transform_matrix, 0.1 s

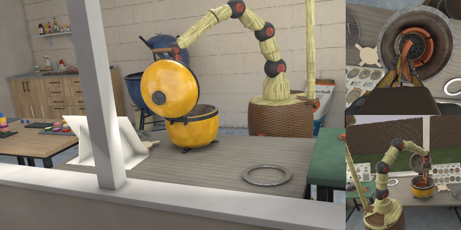R 588 -251 267, -1 1 -100, -53 85 1, 13. Base. Camera 1833 1170 671, -62 -74 -25, -75 66 -11
matrix: -0.849 -0.528 -0.009 0.588 -0.528 0.849 0.006 -0.251 0.005 0.009 -1.000 0.267; gripper: 0.013
base: 0.000 0.000 0.000

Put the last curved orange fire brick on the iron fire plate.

matrix: -0.907 -0.421 -0.001 0.585 -0.421 0.907 0.000 -0.288 0.000 0.001 -1.000 0.232; gripper: 0.000
